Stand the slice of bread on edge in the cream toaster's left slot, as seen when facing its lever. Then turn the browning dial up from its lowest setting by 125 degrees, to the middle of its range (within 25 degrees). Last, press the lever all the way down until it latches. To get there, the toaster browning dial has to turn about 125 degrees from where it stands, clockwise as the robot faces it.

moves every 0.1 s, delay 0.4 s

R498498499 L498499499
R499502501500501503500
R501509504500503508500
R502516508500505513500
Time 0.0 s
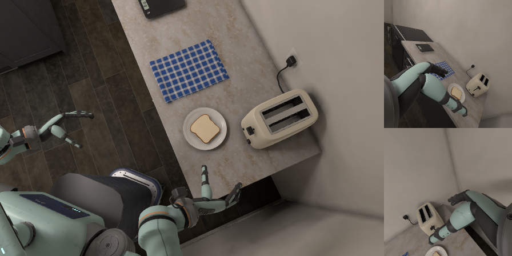C578 R518657253531552580587518455081t513490603i518589604m503590605e495657162 L422672288591535479488473404081t513510603i518411604m503411605e321663316

R503523512500507518500
R505528514501509521500
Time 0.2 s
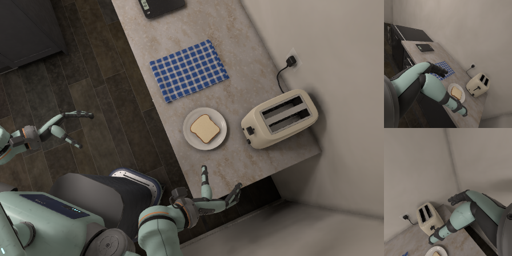C578 R518657253531552580587519454081t513490603i518589604m503590605e495657162 L422672287591536479488473404081t513510603i518411604m503411605e321663316

R506531515502509524500
R506532515503509525500 L499498499
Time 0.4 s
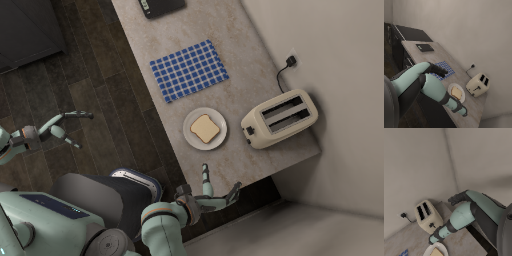C578 R519661255528555579583528451081t513490603i518589604m503590605e498658165 L422672287591535479488473404081t513510603i518411604m503411605e321663316

R505533514504508525500
R505534514505508525500
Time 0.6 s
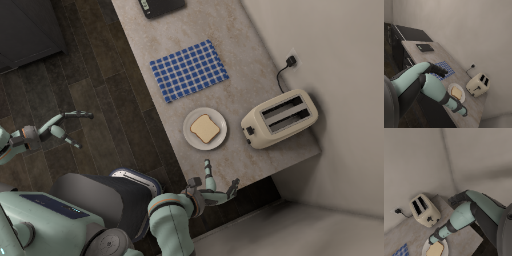C578 R519666258525558578576538447081t513490603i518589604m503590605e500659168 L422672288591536479488473404081t513510603i518411604m503411605e321663316

R506534514507508524500
R506535515508507524500
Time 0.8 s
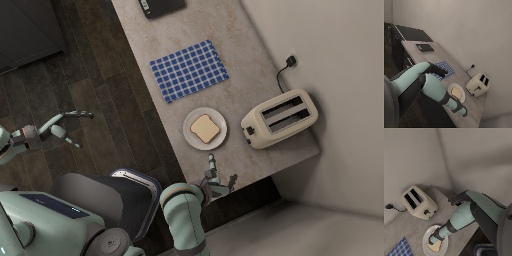C578 R521676262518561577560556443081t513490603i518589604m503590605e505662174 L422672288591536479488473404081t513510603i518411604m503411605e321663316

R506535516509507524500
R506536516510507523500
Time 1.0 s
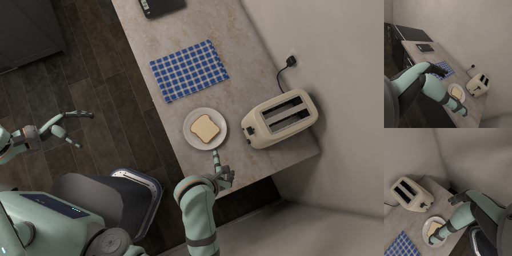C578 R522682265512561578549565442081t513490603i518589604m503590605e506663175 L422672288591536479488473404081t513510603i518411604m503411605e321663316

R505537515512507523500
R505538514513508522500
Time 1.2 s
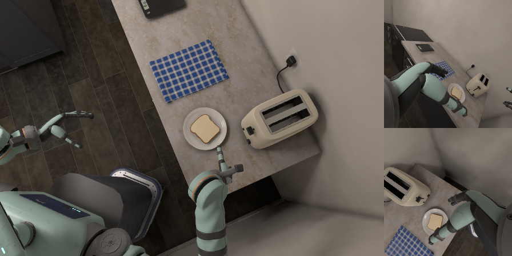C578 R524690268506558581532576443081t513490603i518589604m503590605e507664176 L422672287591536479488473404081t513510603i518411604m503411605e321663316

R505537514514508521500
R504537515515509520500
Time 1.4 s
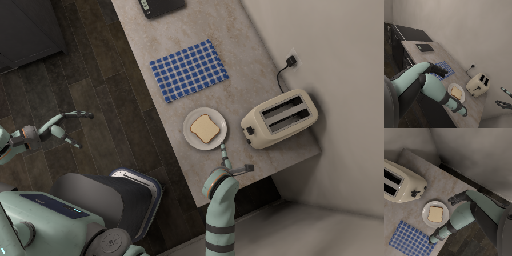C578 R525698272500553585514584448081t513490603i518589604m503590605e508665177 L422672287591536479488473404081t513510603i518411604m503411605e321663316

R504537514515510519500
R504535513515511519500
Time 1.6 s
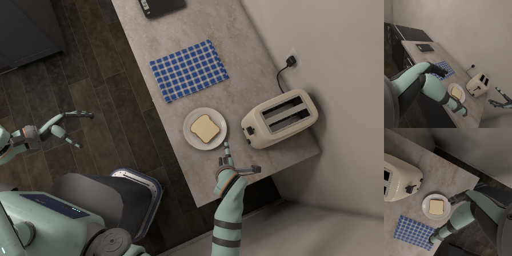C578 R527707276497544590495590456081t513490603i518589604m503590605e508666177 L422672288591536479488473404081t513510603i518411604m503411605e321663316

R504533513516512518500
R503531512515513516500
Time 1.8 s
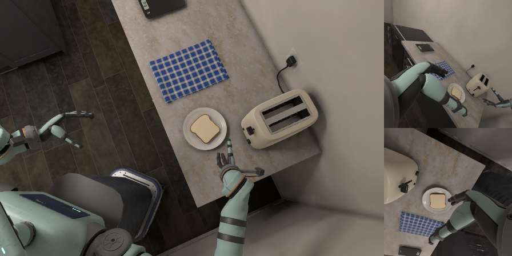C578 R528715280497533594478592467081t513490603i518589604m503590605e509668178 L422672287591536479488473404081t513510603i518411604m503411605e321663316

R502528510514514515500
R501525509513515515500
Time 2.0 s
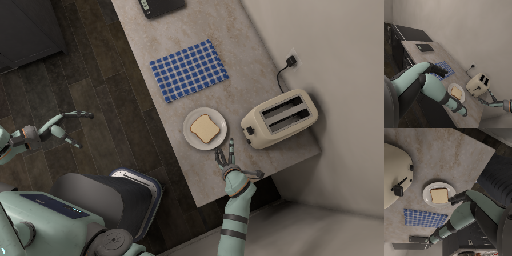C578 R530723283501522597462590480081t513490603i518589604m503590605e511671179 L422672287591536479488473404081t513510603i518411604m503411605e321663316

R500523508513517514500
R499521508512518514500
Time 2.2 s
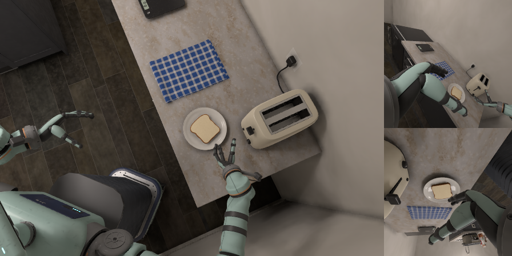C578 R531730286508511599449586494081t513490603i518589604m503590605e512675181 L422672288591536479488473404081t513510603i518411604m503411605e321663316

R499519507511519515500
R499516505509520515500
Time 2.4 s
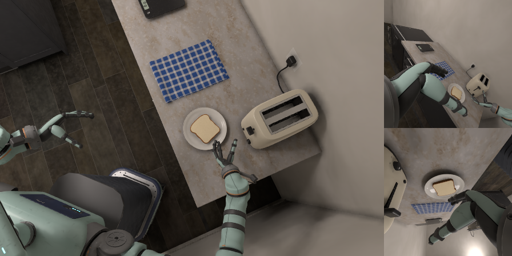C578 R532736288518503598439579509081t513490603i518589604m503590605e514681182 L422672288591536479488473404081t513510603i518411604m503411605e321663316

R499513504508521515500
R498510503506521514500
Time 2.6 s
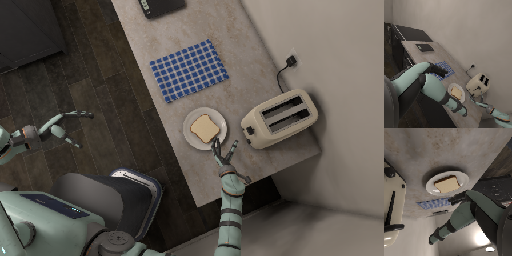C578 R533742290531496595433570525081t513490603i518589604m503590605e515687182 L422672288591536479488473404081t513510603i518411604m503411605e321663316

R499508502504522514500e472573495
R499505501501522515500e468569503
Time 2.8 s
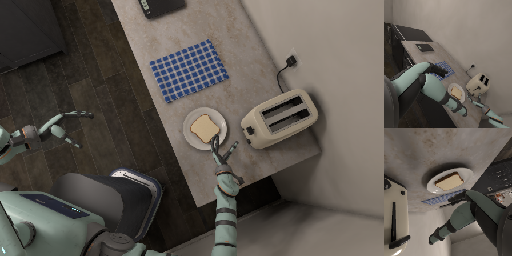C578 R534746292545494589430559540081t513490603i518589604m503590605e515698181 L422672288591536479488473404081t513510603i518411604m503411605e321663316

R498503500497522515500
R498501500494521516500
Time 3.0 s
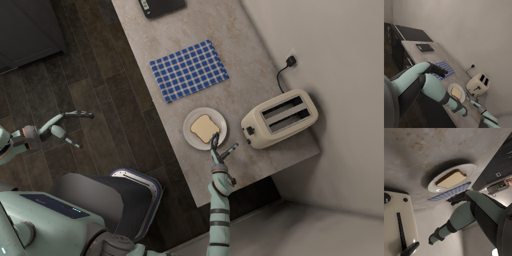C578 R535750292560496580431549554081t513490603i518589604m503590605e513711178 L422672287591536479488473404081t513510603i518411604m503411605e321663316

R499498500492520516500
R500497500489518516500
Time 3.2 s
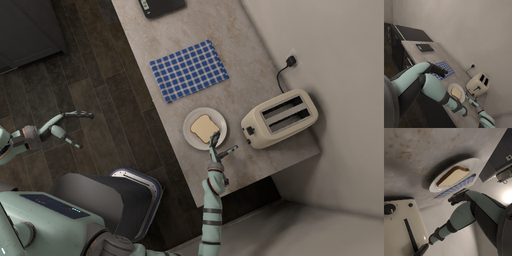C578 R535752292572502569436540566081t513490603i518589604m503590605e507727176 L422672287591536479488473404081t513510603i518411604m503411605e321663316

R500496499487516517500
R500495497485514518500
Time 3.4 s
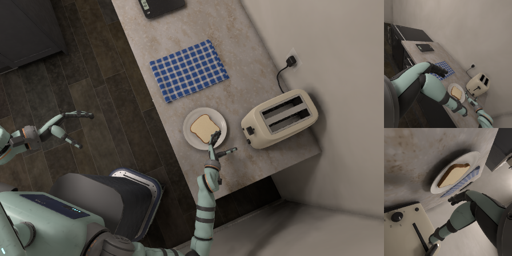C578 R535754292581514556443535574081t513490603i518589604m503590605e500739179 L422672287591536479488473404081t513510603i518411604m503411605e321663316

R500495497484512518500
R501494497483509518500
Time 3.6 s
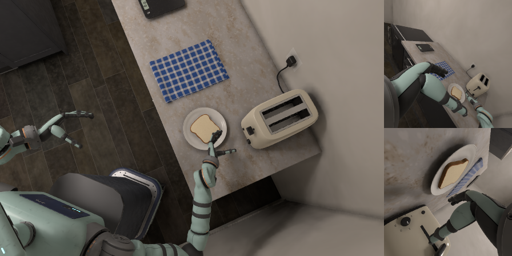C578 R536754292586528543450533580081t513490603i518589604m503590605e498744184 L422672288591536479488473404081t513510603i518411604m503411605e321663316

R501494497483507519500
R501494496483506521500e512478529
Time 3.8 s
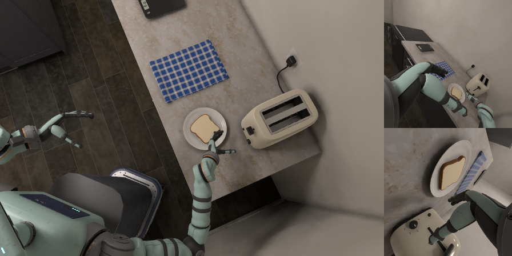C578 R536754291585543529454534582081t513490603i518589604m503590605e499744190 L422672288591536479488473404081t513510603i518411604m503411605e321663316

R501493496483505521500
R501494496484503521500
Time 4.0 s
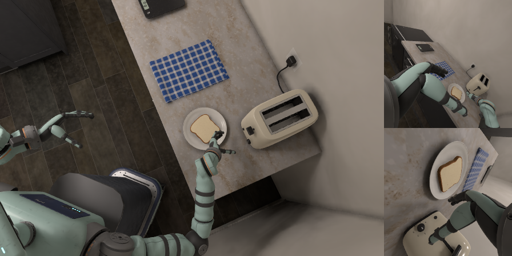C578 R536754290580558516456538581081t513490603i518589604m503590605e502741196 L422672288591536479488473404081t513510603i518411604m503411605e321663316

R501494496486502521500
R500495497488501519500
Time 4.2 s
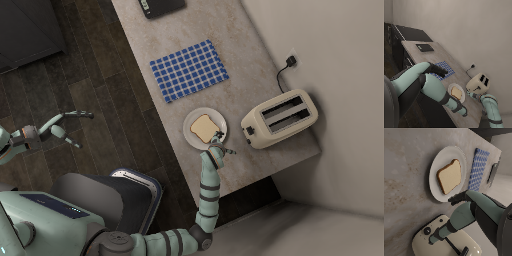C578 R536753289571571504454541579081t513490603i518589604m503590605e506736202 L422672288591536479488473404081t513510603i518411604m503411605e321663316

R500495497490500517500
R500495497492500514500
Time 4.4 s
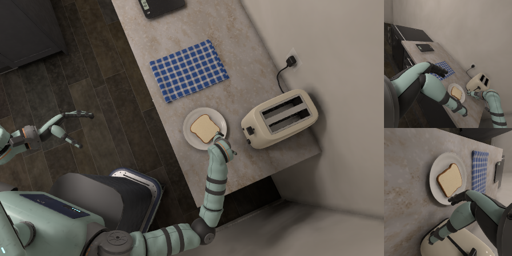C578 R536753288558581493449543575081t513490603i518589604m503590605e508731208 L422672288591536479488473404081t513510603i518411604m503411605e321663316

R500496498494500510500
R499497499497500506500
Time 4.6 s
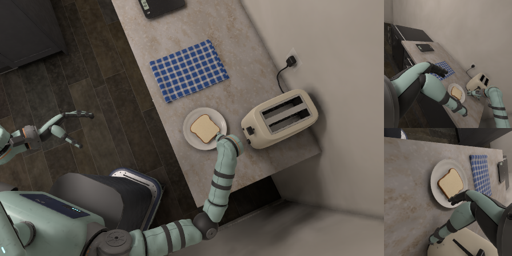C578 R536752287544588484443542571081t513490603i518589604m503590605e510726213 L422672288591536479488473404081t513510603i518411604m503411605e321663316

hold
hold
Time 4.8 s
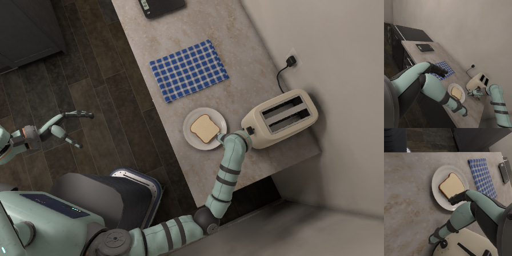C578 R536752286533592477438539568081t513490603i518589604m503590605e511722217 L422672288591536479488473404081t513510603i518411604m503411605e321663316

hold
hold
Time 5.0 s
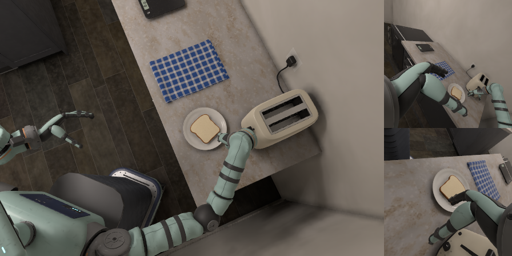C578 R536751286527593474436538567081t513490603i518589604m503590605e511719220 L422672288591536479488473404081t513510603i518411604m503411605e321663316

R498497499
hold
R498497498
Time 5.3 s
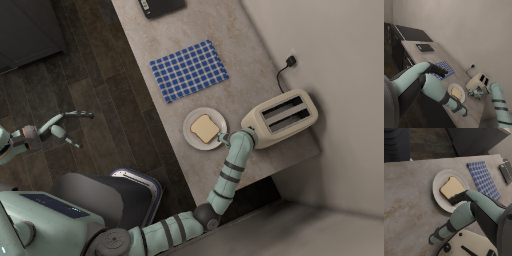C578 R536751286526593474435537567081t513490603i518589604m503590605e511719221 L422672288591536479488473404081t513510603i518411604m503411605e321663316

hold
R498498499
hold
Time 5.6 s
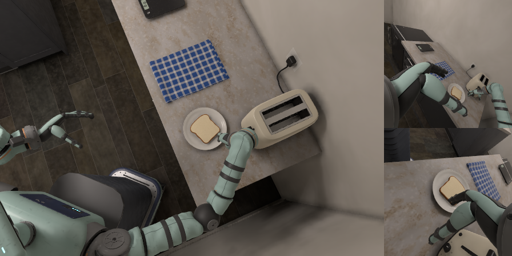C578 R536751286526593474435537567081t513490603i518589604m503590605e511719221 L422672288591536479488473404081t513510603i518411604m503411605e321663316

R499503500500500501500
R499513501502500503500
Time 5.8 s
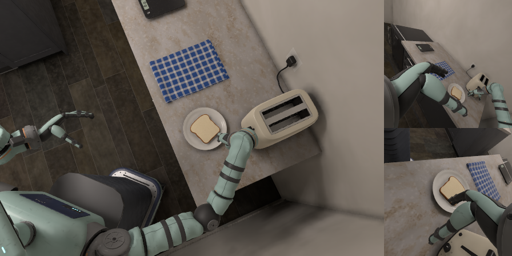C578 R536751286526593474435537567081t513490603i518589604m503590605e511718220 L422672288591536479488473404081t513510603i518411604m503411605e321663316

R499522501504500504500
R499526501505500505500
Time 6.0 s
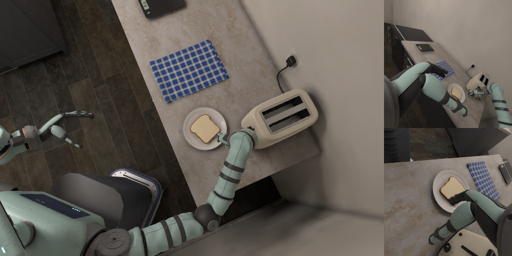C578 R536751286526593474435537567081t513490603i518589604m503590605e511718220 L422672288591536479488473404081t513510603i518411604m503411605e321663316

R499524501505500504500
R498518501503500502500
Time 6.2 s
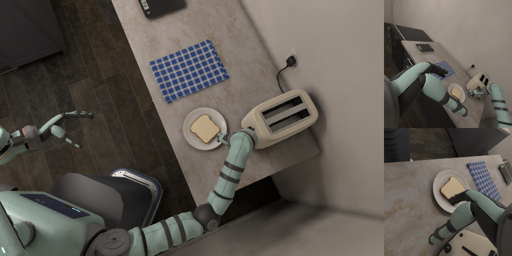C578 R536753286525593474435536567081t513490603i518589604m503590605e511719221 L422672288591536479488473404081t513510603i518411604m503411605e321663316

R497512501
R495510502501500500500
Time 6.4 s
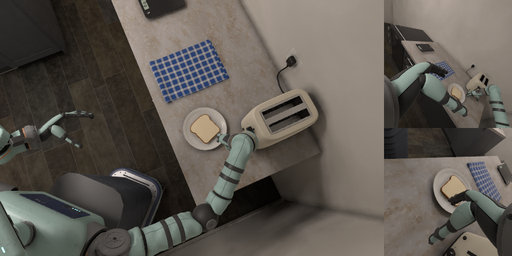C578 R536759286521595477434531568081t513490603i518589604m503590605e510722220 L422672288591536479488473404081t513510603i518411604m503411605e321663316

R494508504
R492505506
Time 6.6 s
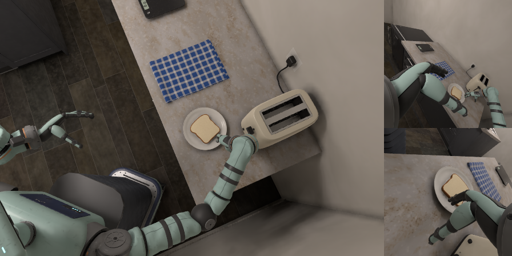C578 R536764287519596480433527569081t513490603i518589604m503590605e508725220 L422672288591536479488473404081t513510603i518411604m503411605e321663316

R491503508
R490501509
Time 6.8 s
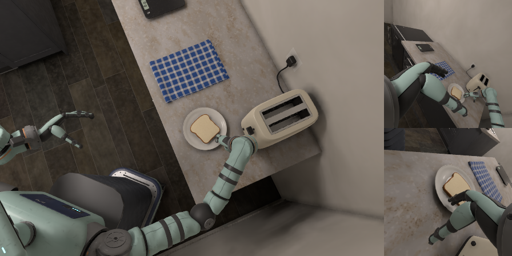C578 R535767287518596481433526569081t513490603i518589604m503590605e508727221 L422672287591536479488473404081t513510603i518411604m503411605e321663316

R488500510
R486499511e494504511
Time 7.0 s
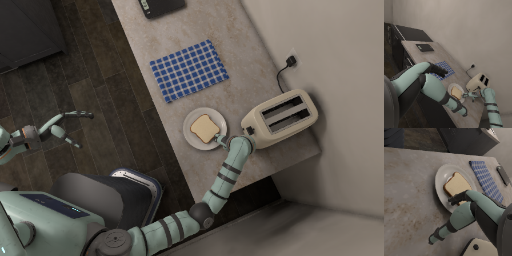C578 R534769289518597481433526569081t513490603i518589604m503590605e507728221 L422672288591536479488473404081t513510603i518411604m503411605e321663316

R485498512e493504512
R485498513
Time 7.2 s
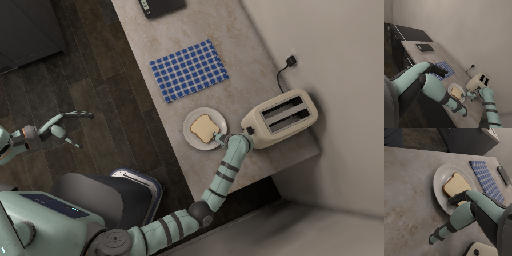C578 R532770291518597481433526569081t513490603i518589604m503590605e506729222 L422672288591536479488473404081t513510603i518411604m503411605e321663316

R484498514
R485498514
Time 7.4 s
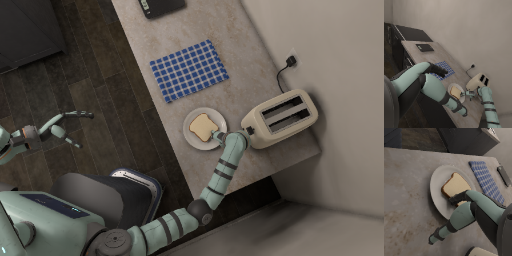C578 R530770293518597481433526569081t513490603i518589604m503589605e505729224 L422672288591536479488473404081t513510603i518411604m503411605e321663316

R485498513
R486498511
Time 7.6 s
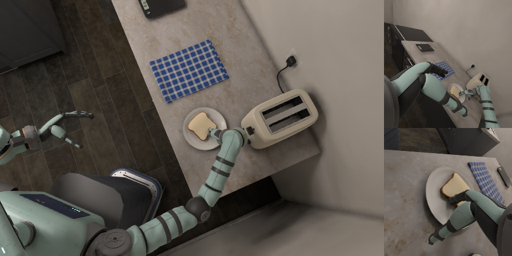C578 R526770297518597481433526569081t513490603i518589604m503589605e503730227 L422672287591536479488473404081t513510603i518411604m503411605e321663316

R489498508
R494498504
